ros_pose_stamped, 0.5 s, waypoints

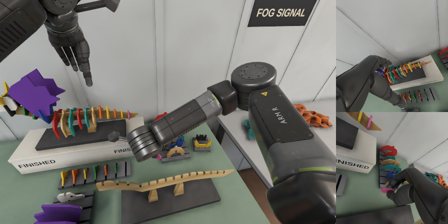R 439 -179 943, 5 -5 -100, 74 -67 7, 1, tips 16 40 124, 24 55 125, 7 56 125, -10 43 56, -22 42 51. L 559 -29 1242, 0 0 -100, -100 0 0, 96, tips 15 12 123, 21 -106 124, 4 -106 125, -13 -107 122, -28 -104 102. Base. Head -27 35. Camera 86 -41 1418, 71 -37 -59, -46 -89 1
right_pose: {position: {x: 0.4386, y: -0.1794, z: 0.9425}, orientation: {x: 0.913, y: 0.407, z: 0.012, w: 0.031}}
right_gripper: {position: 0.0007}
right_thumb: {thumb_x: 0.0156, thumb_y: 0.0396, thumb_z: 0.1242}
right_index: {index_x: 0.0236, index_y: 0.0550, index_z: 0.1254}
right_middle: {middle_x: 0.0073, middle_y: 0.0555, middle_z: 0.1251}
right_ring: {ring_x: -0.0099, ring_y: 0.0430, ring_z: 0.0560}
right_little: {little_x: -0.0219, little_y: 0.0419, little_z: 0.0510}
left_pose: {position: {x: 0.5595, y: -0.0293, z: 1.2422}, orientation: {x: -0.708, y: 0.706, z: -0.001, w: 0.001}}
left_gripper: {position: 0.0960}
left_thumb: {thumb_x: 0.0151, thumb_y: 0.0120, thumb_z: 0.1231}
left_index: {index_x: 0.0211, index_y: -0.1057, index_z: 0.1242}
left_middle: {middle_x: 0.0040, middle_y: -0.1062, middle_z: 0.1253}
left_ring: {ring_x: -0.0125, ring_y: -0.1069, ring_z: 0.1216}
left_little: {little_x: -0.0281, little_y: -0.1044, little_z: 0.1022}
base: {forward: 0.0000, left: 0.0000, turn_left: 0.000}
head: {pan: -0.474, tilt: 0.609}

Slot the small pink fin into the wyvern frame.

right_pose: {position: {x: 0.3910, y: -0.2440, z: 0.9778}, orientation: {x: 0.758, y: 0.651, z: 0.021, w: 0.024}}
right_gripper: {position: 0.0006}
right_thumb: {thumb_x: 0.0182, thumb_y: 0.0597, thumb_z: 0.1161}
right_index: {index_x: 0.0217, index_y: 0.0460, index_z: 0.1218}
right_middle: {middle_x: 0.0060, middle_y: 0.0459, middle_z: 0.1203}
right_ring: {ring_x: -0.0100, ring_y: 0.0424, ring_z: 0.0561}
right_little: {little_x: -0.0214, little_y: 0.0415, little_z: 0.0510}
left_pose: {position: {x: 0.5593, y: -0.0296, z: 1.2423}, orientation: {x: -0.708, y: 0.706, z: 0.000, w: 0.001}}
base: {forward: -0.0001, left: 0.0001, turn_left: 0.000}
